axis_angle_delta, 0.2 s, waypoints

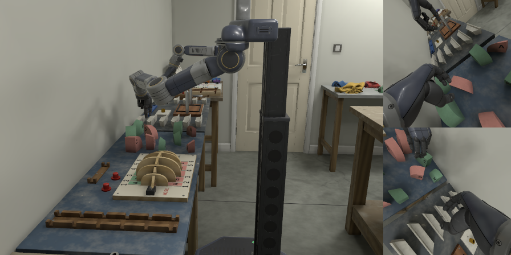R 414 -459 201, -24 -8 -97, 91 33 -26, 27, tips 15 26 125, 23 68 126, 7 68 126, -10 40 66, -21 39 60. L 501 -186 124, 4 -5 -100, 1 100 -5, 27, tips 15 -26 125, 24 -68 125, 6 -68 126, -10 -40 66, -21 -39 60. Base. Camera 118 1541 553, 8 -96 -27, -100 -9 -1

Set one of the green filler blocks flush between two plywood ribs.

right position: -0.1 0.1 0.0; rotation: -0.92 -0.39 0.00 0.1; gripper: 2.7; thumb: 0.0 0.1 0.0; index: 0.0 0.0 0.0; middle: 0.0 0.0 0.0; ring: 0.0 0.0 0.0; little: 0.0 0.0 0.0
left position: -0.1 0.0 0.0; rotation: -0.88 -0.47 -0.02 0.1; gripper: 2.7; thumb: 0.0 0.1 0.0; index: 0.0 0.1 0.0; middle: 0.0 0.0 0.0; ring: 0.0 0.0 0.0; little: 0.0 0.0 0.0
base: 0.6 -2.0 0.0
